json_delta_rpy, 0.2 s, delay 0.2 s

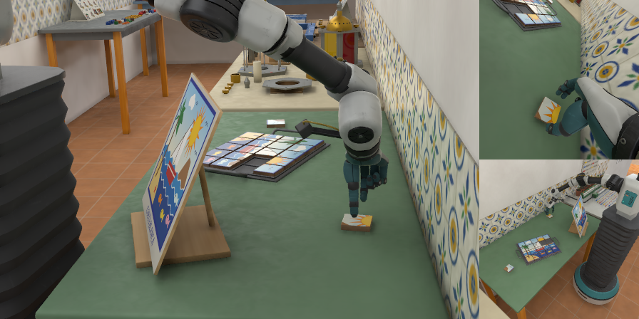R 181 -711 850, 1 0 -100, 100 -2 1, 64, tips 15 7 125, 24 86 125, 7 86 125, -10 40 66, -21 39 59. Base. Camera -1052 -825 1341, 92 26 -31, 26 -97 -4

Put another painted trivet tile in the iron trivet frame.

{"arm": {"position": {"x": -0.4, "y": 0.4, "z": -10.4}, "rotation": {"roll": -0.1, "pitch": 0.2, "yaw": 0.5}}}
